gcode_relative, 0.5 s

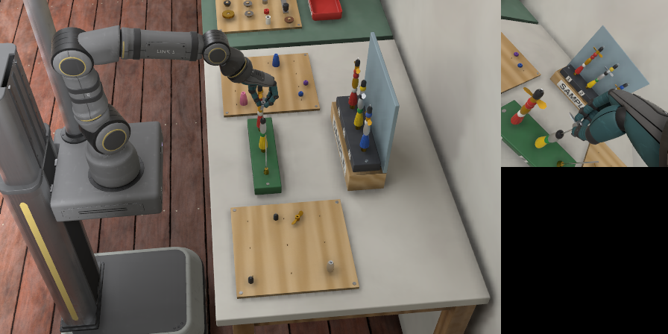R 458 9 195, 0 0 -100, 100 2 0, 5, tips 13 31 105, 20 50 105, 6 48 106. Base. Camera 360 -1191 1286, 3 67 -74, 100 -8 -3

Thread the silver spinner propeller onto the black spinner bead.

G91 G1 X-1.3 Y-1.5 Z-11.0 A-0.2 B0.2 C13.3 S0.0
